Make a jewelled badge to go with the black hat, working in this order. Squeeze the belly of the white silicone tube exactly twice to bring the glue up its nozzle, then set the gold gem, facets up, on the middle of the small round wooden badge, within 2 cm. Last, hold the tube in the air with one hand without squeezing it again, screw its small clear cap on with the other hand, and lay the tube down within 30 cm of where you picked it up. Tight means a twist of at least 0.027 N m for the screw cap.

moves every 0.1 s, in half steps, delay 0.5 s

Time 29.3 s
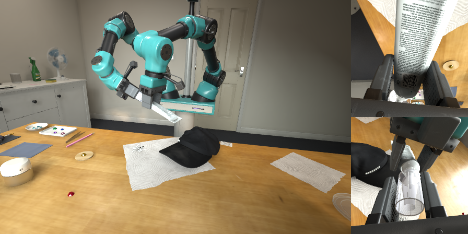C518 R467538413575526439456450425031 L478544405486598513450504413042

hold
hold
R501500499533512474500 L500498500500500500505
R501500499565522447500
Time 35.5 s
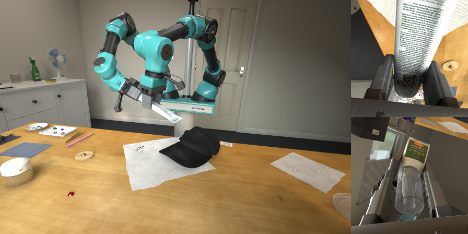C518 R470539410575526439533564569040 L478544405486598513451504413042

R500500500430476557500
R500500500458486534500
hold
hold
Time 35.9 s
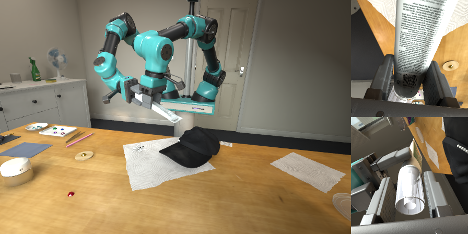C518 R470539410575526439483596521040 L478544405486598513451504413042

R500500500501500499497
hold
R500500500500500500497
hold
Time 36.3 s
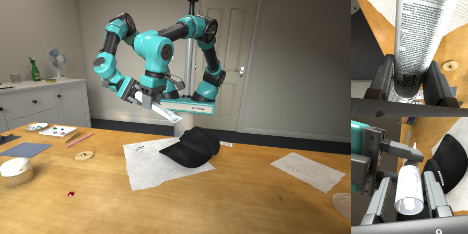C518 R470539410575526439453586479040 L478544405486598513451504413042

R500500500500500500497
hold
R500500500500500500497
hold
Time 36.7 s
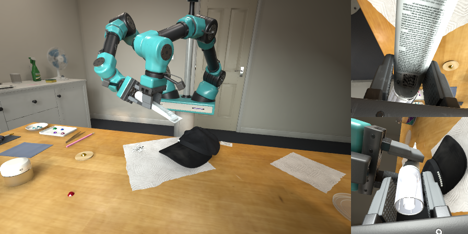C518 R470540410575526439453585478034 L478544405486598513451504413042

hold
R500500500520508484500
R500500500552518459500
R500500500571524442500
R500500500577526436500
R500500500577524439500
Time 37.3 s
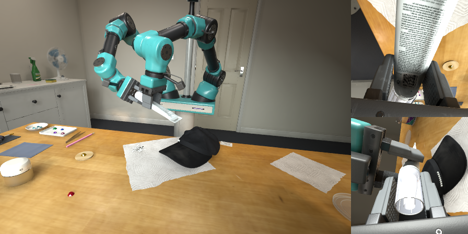C518 R470540410575526439453585478031 L478544405486598513451504413042

R500500500577524439500
R500500500576526437500
R500500500578526438500
R500500500577526439500
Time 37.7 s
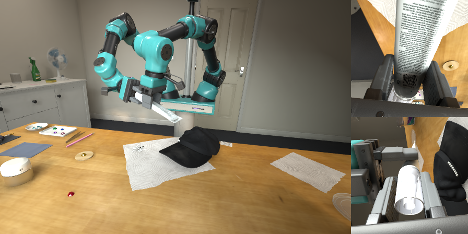C518 R470540410575526439483597520031 L478544405486598513450504413042

R500500500576526437500
R500502500577526436500
R500502500577524439500
R500500500578524438500
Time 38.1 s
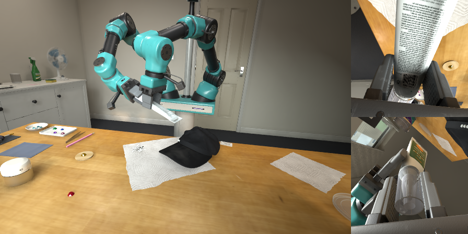C518 R470540410575526439527572564031 L478544405486598513451505413042

R500500500578526438500
R500500500578526438500
R501500501576526437500
R500500500576526437500
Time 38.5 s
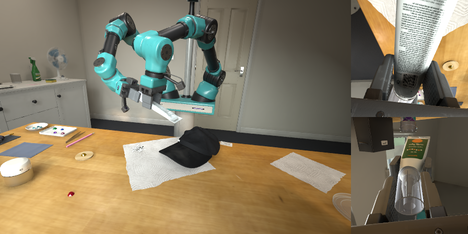C518 R470540410575526438564497576031 L478544405486598513451505413042

R500500500577526436500
R500500500577524439500
R500500500565520447500
R500500500551518458500
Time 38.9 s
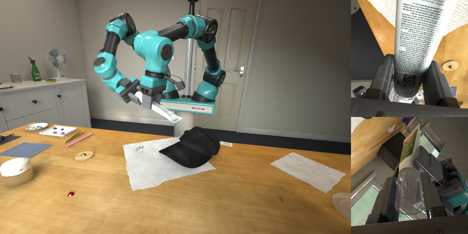C518 R470540410575526439558430541031 L478544405486598513451505413042

R500500500532510476500
R500500500515504489500
hold
hold
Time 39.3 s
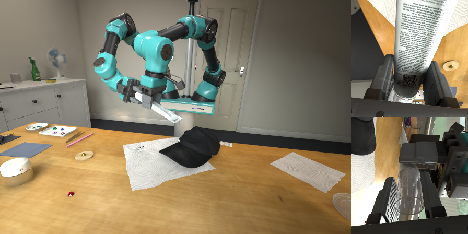C518 R470540410575526439520403483031 L478544405486598513451505413042

R500500500500500500514
hold
hold
hold
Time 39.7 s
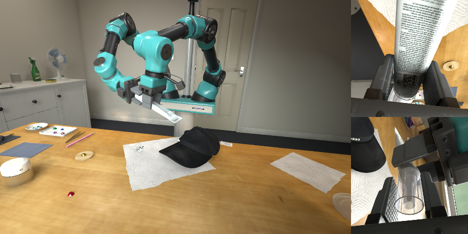C518 R470540410575526439503407464032 L478544405486598513450505413042

R496498504
R481492518
R462486533
R443480545
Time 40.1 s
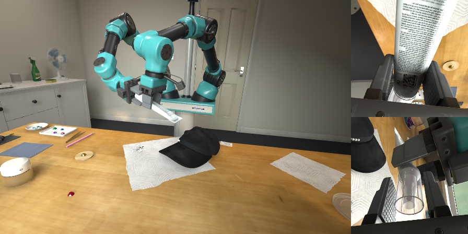C518 R470540410575526439503407464042 L478544405486598513450504413042

R430478554 L499502499499502499500
R426476558 L499506496499510499500
R430476557 L499512493497518500500
R442478549 L498518489494526500500
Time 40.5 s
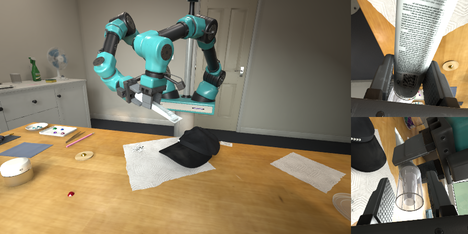C518 R467538413575526439503407464046 L478544405486598513451504413042

R453484538 L498524486493532498500
R465488527 L496526484493534498500
R478492518 L496524484493534498500
R491496508 L498524486493534498500
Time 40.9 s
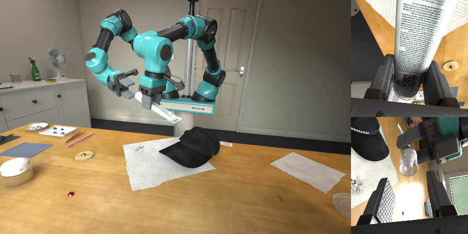C518 R454534423575526439503407464046 L478545404487598513448504415042

L498524486493534498500
L496526484493536498500
L496526484493536498500
L498522486492534500500
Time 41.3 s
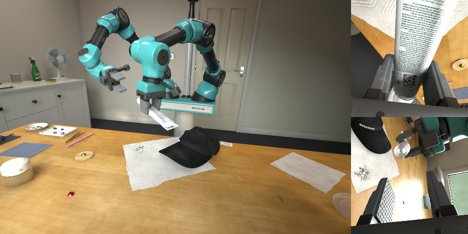C518 R443530432575526439503407464046 L478549401490599511430501429042

L498524486493532498500
L496524484493534498500
L496524484493536498500
L496524484493534498500
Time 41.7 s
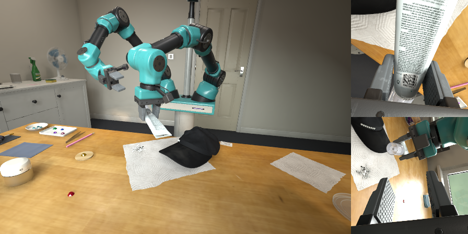C518 R442530433575526439503407464046 L477556398494600508412499453042

L496524484494534500500
L495524486494534500500
L495524486492534500500
L495524486492534500500
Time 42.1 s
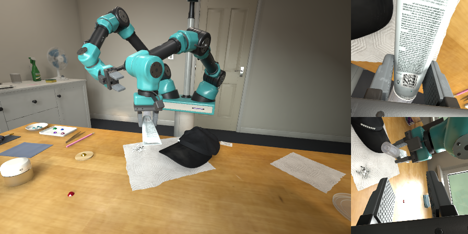C518 R442530433575526439503407464046 L476561394497600503403498478042

L496524484493534498500
L496524484493534498500
L495530486493530498500
L495552486494522500500
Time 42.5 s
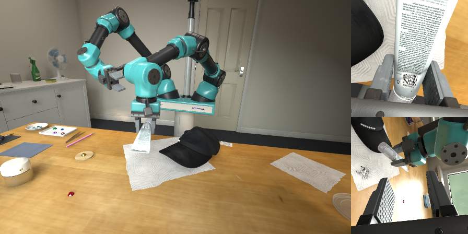C518 R442530433575526439503407464046 L475566391498600500400498501042

L495566489497512500500
L496558493
L497544494500502500500
L500532497
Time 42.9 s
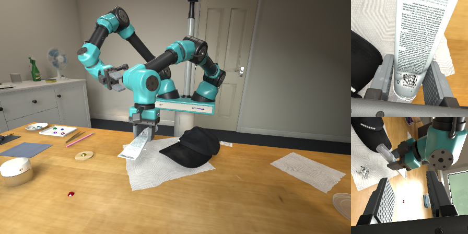C518 R442530433575526439503407464046 L474572388498600495405499530042

L500522500
hold
L500502500
hold
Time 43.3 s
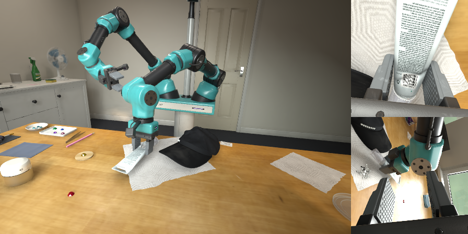C518 R442530433575526439503407464046 L473584385498600493407500538042

hold
L500500500500500500516
hold
hold
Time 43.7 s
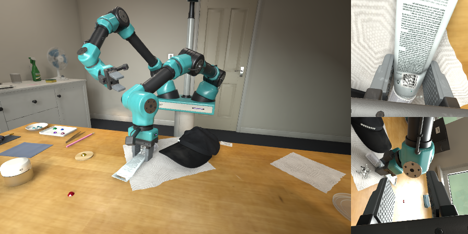C518 R442530433575526439503407464046 L473588385497600494408500538042

hold
L501494501
L501476504
L501456504
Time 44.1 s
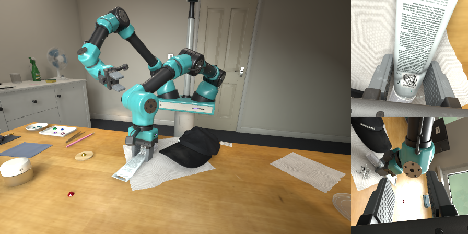C518 R442530433575526439503407464046 L473588385497600494407500538053

L504436507
L509426516
L515422522
L518426525
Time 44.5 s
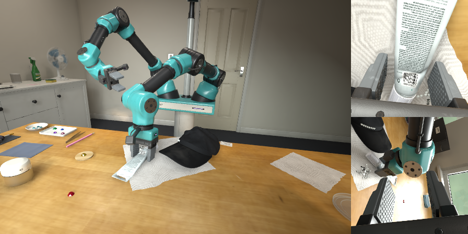C518 R442530433575526439503407464046 L473586386497600494408500538058

L515438525
L512452522
L509466516
L507476510
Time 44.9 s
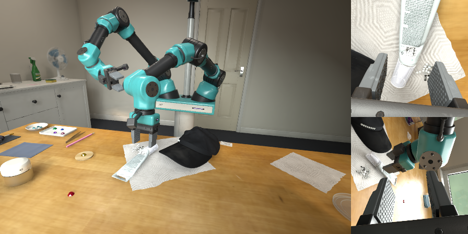C518 R442530433575526439503407464046 L475571389497600493407500538058

hold
hold
hold
hold
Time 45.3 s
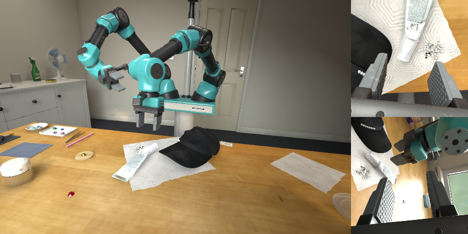C518 R442530433575526439503407464046 L478560393497600493408500538058

hold
hold
hold
hold
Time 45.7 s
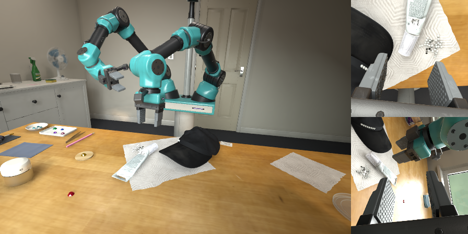C518 R442530433575526439503407464046 L478558394497600493408500538058

hold
hold
hold
hold
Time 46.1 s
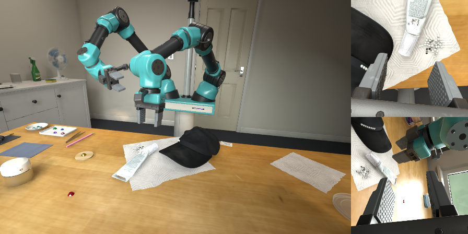C518 R442530433575526439503407464046 L478558394497600494407500538058

hold
hold
hold
hold
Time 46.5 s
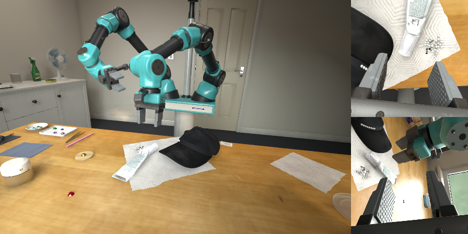C518 R442530433575526439503407464046 L478558394497600494407500538058

done
